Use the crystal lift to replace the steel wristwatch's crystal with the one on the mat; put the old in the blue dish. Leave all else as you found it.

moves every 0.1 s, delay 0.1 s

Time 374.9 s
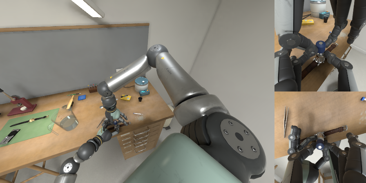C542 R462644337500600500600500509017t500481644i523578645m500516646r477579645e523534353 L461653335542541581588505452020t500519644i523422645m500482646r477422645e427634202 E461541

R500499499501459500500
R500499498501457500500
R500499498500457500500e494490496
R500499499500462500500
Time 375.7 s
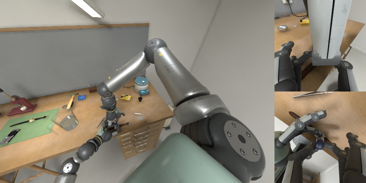C542 R462643337501600501541499591017t500482644i523578645m500516646r477579645e520528351 L461653334542541581588505452020t500519644i523422645m500482646r477422645e427634201 E461541

R500493499t500499500m500500501r500501500 L501493500
R500491499m500501500r500501500 L501492500
R500491499500503500500t500499500 L501491499
R501493499500513500500m500500499 L500492499
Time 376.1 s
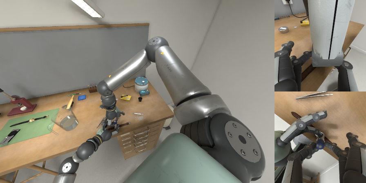C542 R462641337500600501541499591021t500480645i523578645m500519647r477580645e522526351 L461651335542541581588505452020t500519644i523422645m500482646r477422645e426634202 E461541

R501493499500525500500t500497500m500502499 L500493499
R500491499499538500500t500493500i500508496m500506500r500507496 L500491499
R501490499499548500500i500514492m500507500r500513492e505503502 L500489499500500499500
R501489499500553500500t500496500i500517490m500504500r500517489e505503502 L500489499
